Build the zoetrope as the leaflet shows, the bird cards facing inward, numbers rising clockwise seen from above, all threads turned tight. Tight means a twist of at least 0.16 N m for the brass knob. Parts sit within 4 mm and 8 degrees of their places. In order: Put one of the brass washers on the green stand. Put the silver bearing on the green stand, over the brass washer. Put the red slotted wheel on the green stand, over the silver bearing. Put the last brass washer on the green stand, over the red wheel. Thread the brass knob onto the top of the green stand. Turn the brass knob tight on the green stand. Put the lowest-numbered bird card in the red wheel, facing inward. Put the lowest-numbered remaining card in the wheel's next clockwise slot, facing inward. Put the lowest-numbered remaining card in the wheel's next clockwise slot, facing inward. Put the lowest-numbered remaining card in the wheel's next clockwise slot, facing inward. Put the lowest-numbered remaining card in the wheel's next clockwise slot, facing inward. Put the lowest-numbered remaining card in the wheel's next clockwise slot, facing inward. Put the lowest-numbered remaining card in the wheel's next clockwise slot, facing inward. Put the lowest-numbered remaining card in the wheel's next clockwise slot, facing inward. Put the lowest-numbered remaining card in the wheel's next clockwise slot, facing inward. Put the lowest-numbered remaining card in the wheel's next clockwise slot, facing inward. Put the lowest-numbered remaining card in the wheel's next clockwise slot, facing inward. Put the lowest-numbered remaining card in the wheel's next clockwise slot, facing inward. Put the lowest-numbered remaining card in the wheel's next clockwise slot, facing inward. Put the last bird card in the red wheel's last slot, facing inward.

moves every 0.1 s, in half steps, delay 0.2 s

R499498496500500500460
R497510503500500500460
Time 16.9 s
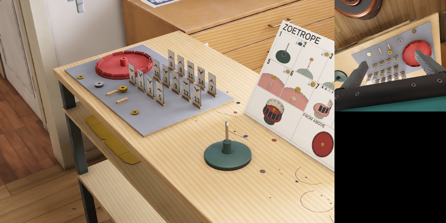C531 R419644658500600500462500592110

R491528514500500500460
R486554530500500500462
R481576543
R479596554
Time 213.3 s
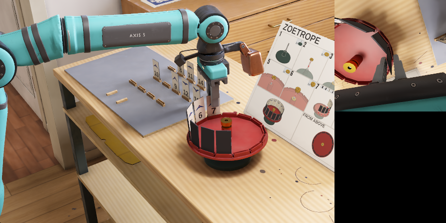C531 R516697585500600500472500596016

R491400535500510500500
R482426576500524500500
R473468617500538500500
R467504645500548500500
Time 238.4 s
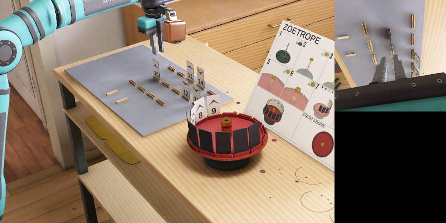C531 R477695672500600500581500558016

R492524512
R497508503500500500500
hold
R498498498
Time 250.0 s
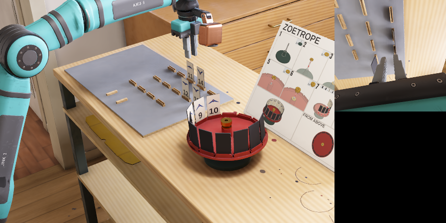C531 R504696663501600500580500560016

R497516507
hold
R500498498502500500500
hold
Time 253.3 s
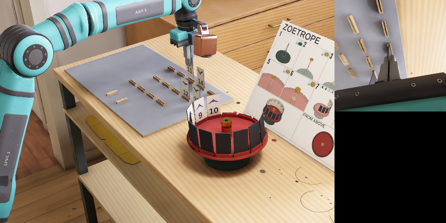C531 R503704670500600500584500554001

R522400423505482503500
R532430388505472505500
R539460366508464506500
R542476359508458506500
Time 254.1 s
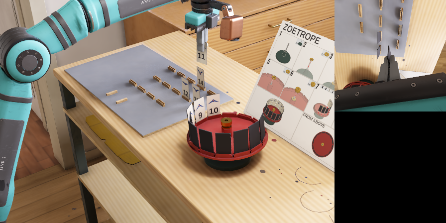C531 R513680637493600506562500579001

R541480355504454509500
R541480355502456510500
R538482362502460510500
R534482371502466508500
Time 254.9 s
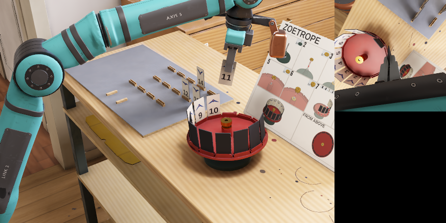C531 R528675589479598504517499599001

hold
R498498500
hold
hold
hold
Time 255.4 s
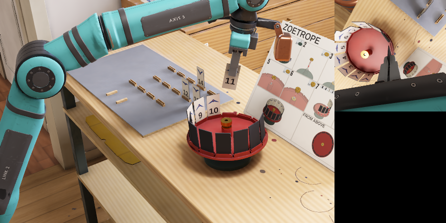C531 R530675584480598504516500599001

hold
R497498505
hold
hold
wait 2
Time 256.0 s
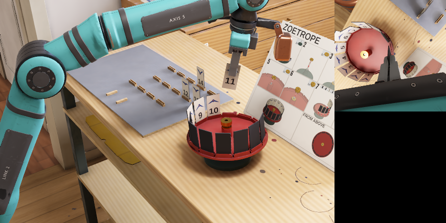C531 R530675585480598503516500599001

R496516501
R496538501
R496562501
R496574501
R496570501
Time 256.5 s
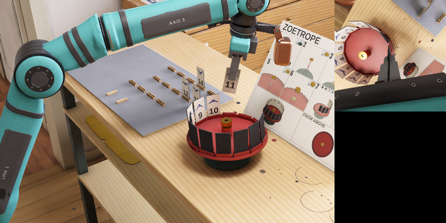C531 R530680585480598503516500599001

R496558501
R498538500
R498526500500498500500
R498516500
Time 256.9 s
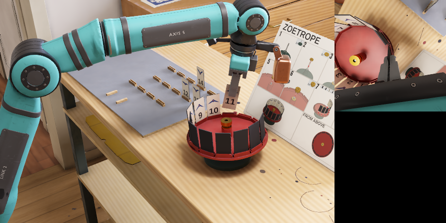C531 R529692585479598503516500599001

R498512500500500500500
R500506500500504500500
R500502500500506498500
R498500500497504488500
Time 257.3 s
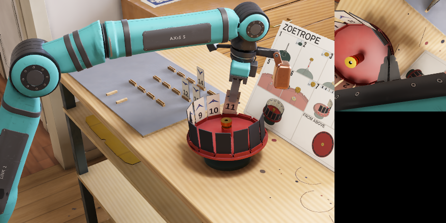C531 R529695585479598503515500599001

R492500500495504479500
R486500501495502470500
R484502504495502468500
R484502504497494476500
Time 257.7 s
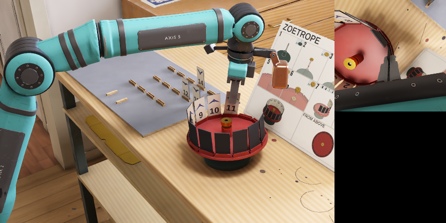C531 R529696585487599502518500598001

R480500504497486486500
R472498502499470496500
R462498503500456500500
R453496500500448500500
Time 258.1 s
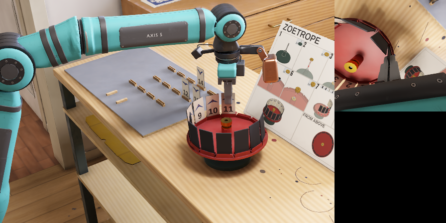C531 R526697585500600500513500599001

R452496498500448500500
R460498497500458500500
R472498496500470500500
R485498497
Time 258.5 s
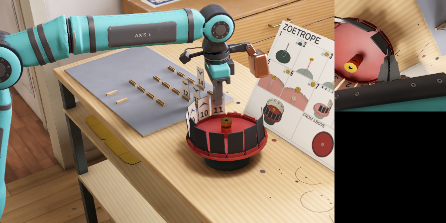C531 R519697585500600500482500598001

R494496499500494500500
hold
hold
R498498500500500500515
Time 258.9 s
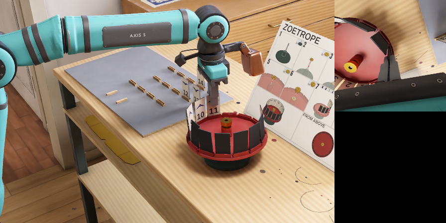C531 R517697585500600500473500596001

hold
hold
hold
R498492500
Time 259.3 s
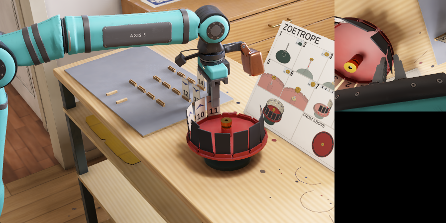C531 R517697585500600500472500596016

R498474500
R497452503
R492426512500506500500
R486412530500516500500
R476420565500536500500
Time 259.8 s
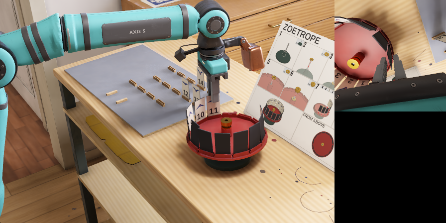C531 R516692585500600500473500596016

R465442600500558500500
R458472624500576500500
R456496633500586500500
R456520633500590500500
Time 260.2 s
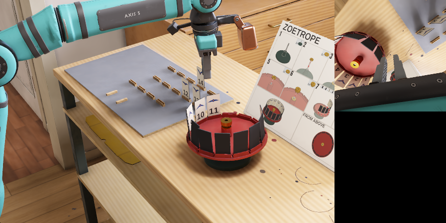C531 R512679597500600500498500600016

R457538629502592500500
R458556622502590500500
R460566612502586500500
R467572598500572500500
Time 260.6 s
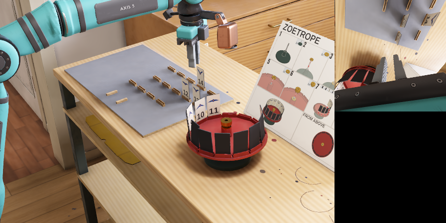C531 R505684621500600500552500586016

R473568580500554500500
R481558553502532500500
R488546527502516502500
R494526510
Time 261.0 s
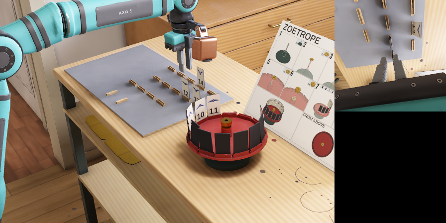C531 R499696638500600499582500557016

hold
hold
hold
hold
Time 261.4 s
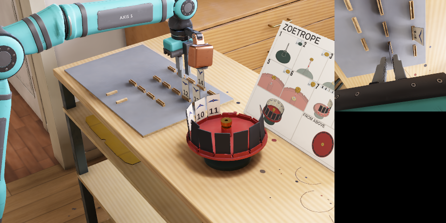C531 R498702641500600500585500553016

hold
hold
R499498496
hold
hold
R500496498
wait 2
R498512498
R498526500
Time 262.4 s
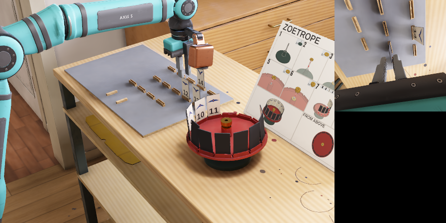C531 R498701640500600500585500553016

R498540500
R498542498
R500538498
R500528498
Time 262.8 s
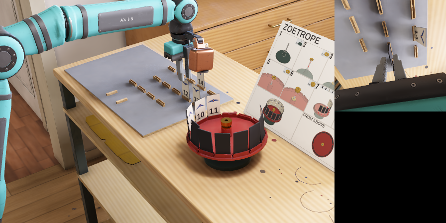C531 R498706641500600500585500553016

R500516498
R498506498
hold
hold
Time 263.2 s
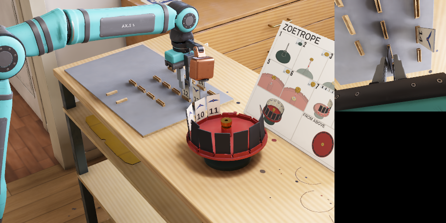C531 R498712641500600500585500553016

hold
R500498498500498498484
hold
R498496498500500500500
hold
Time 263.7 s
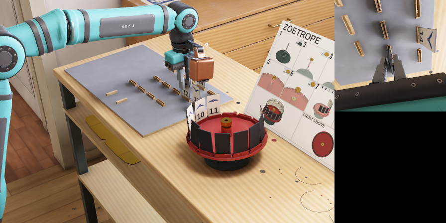C531 R498712640500600500584500554011

R500484498
R500462498
R500428498
R498396498
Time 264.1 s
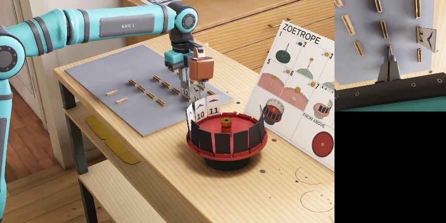C531 R498711640500600500584500554001

R507380484500494500500
R520378461502484502500
R541400427505470505500
R557430397510456508500
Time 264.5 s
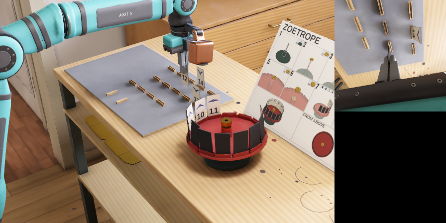C531 R498696640500600500584500554001

R566458376510444510500
R570470367511436512500
R570474367509432514500
R570474365507432515500
